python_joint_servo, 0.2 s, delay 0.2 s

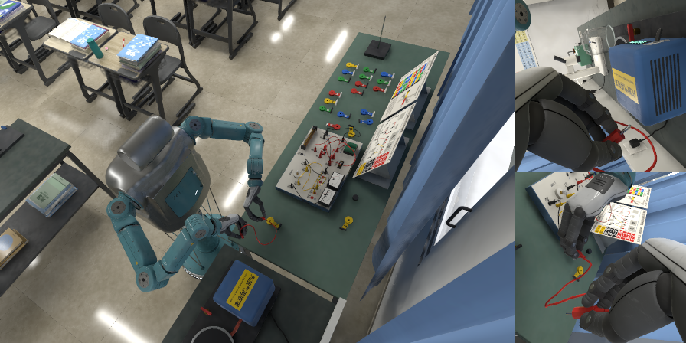R joints 80 31 -51 107 74 -80 -26, 502 -71 401, 45 -4 -89, 9 100 0, 4, tips 15 36 124, 24 54 125, 6 56 126. L joints 54 42 -49 115 72 -49 -72, 507 62 306, 77 -29 -57, 35 94 0, 8, tips 15 -34 125, 24 -57 125, 6 -57 125. Torso joints 378. Base. Camera 931 -374 1607, -36 41 -84, 85 51 -12
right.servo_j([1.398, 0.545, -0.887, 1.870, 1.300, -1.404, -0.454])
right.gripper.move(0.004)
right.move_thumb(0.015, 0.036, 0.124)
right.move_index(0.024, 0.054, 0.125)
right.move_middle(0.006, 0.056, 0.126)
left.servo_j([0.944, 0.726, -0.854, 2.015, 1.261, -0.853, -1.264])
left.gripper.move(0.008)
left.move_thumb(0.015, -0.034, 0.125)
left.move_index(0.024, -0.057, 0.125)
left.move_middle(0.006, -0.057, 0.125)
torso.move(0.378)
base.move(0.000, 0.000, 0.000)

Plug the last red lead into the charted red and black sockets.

right.servo_j([1.648, 0.371, -0.854, 1.620, 1.386, -1.540, -0.460])
right.gripper.move(0.000)
right.move_thumb(0.016, 0.045, 0.121)
right.move_index(0.023, 0.051, 0.124)
right.move_middle(0.006, 0.049, 0.123)
left.servo_j([0.814, 0.623, -0.953, 1.860, 1.148, -0.696, -1.385])
left.gripper.move(0.000)
left.move_thumb(0.017, -0.044, 0.122)
left.move_index(0.023, -0.051, 0.123)
left.move_middle(0.006, -0.053, 0.124)
